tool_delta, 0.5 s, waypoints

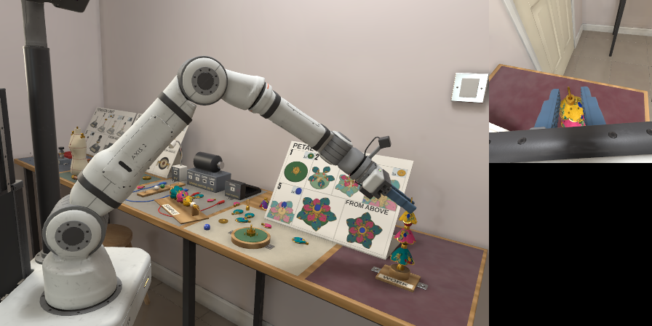R 413 277 801, 80 54 -26, -32 1 -95, 27. Base. Camera 475, 1 23 97, 100 -5 0

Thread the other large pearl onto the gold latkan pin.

R399455349522499486507 B500500500
